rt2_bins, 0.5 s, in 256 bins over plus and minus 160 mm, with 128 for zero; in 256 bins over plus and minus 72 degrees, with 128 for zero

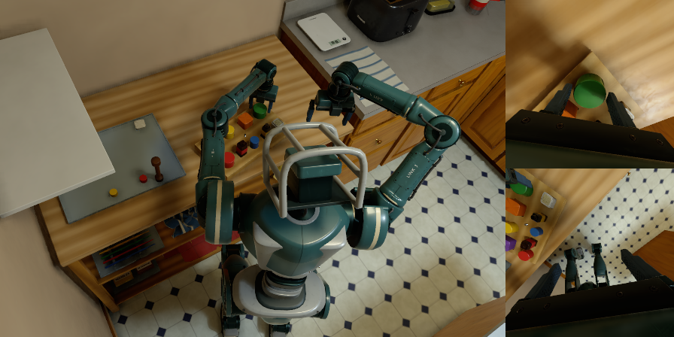R 386 -123 292, 1 0 -100, 0 -100 0, 110. L 611 71 70, 1 -1 -100, -21 -98 1, 65. Base. Camera -431 215 1299, 52 -8 -85, 0 -100 10

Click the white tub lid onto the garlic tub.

0 128 128 128 128 128 128 0 122 162 163 128 128 133 105 128 128 128
